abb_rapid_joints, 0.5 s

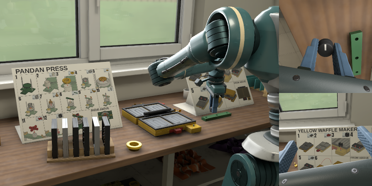R joints 19 76 -23 135 13 -26 -123, 488 -221 393, 89 44 -7, 45 -88 13, 110. L joints 56 22 -76 98 55 -89 -26, 430 40 91, 9 -5 -99, 99 -12 10, 26. Torso joints 471. Base. Camera -841 688 563, 93 -23 -29, -23 -97 3
T_ROB_R: MoveAbsJ [18.8,76.0,-22.5,135.5,13.4,-25.8,-123.0], vmax, fine, tool0;
T_ROB_R: g_MoveTo 110.0;
T_ROB_L: MoveAbsJ [56.3,22.3,-76.2,98.2,55.4,-89.4,-25.8], vmax, fine, tool0;
T_ROB_L: g_MoveTo 26.3;
Set_torso [471.2];
Set_base [0.0,0.0,0.0];

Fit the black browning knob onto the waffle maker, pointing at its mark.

T_ROB_R: MoveAbsJ [18.8,75.9,-22.5,135.5,13.4,-25.9,-123.0], vmax, fine, tool0;
T_ROB_L: MoveAbsJ [58.4,27.7,-79.1,102.2,58.9,-87.7,-47.4], vmax, fine, tool0;
T_ROB_L: g_MoveTo 16.5;
Set_base [-0.1,-0.1,0.0];
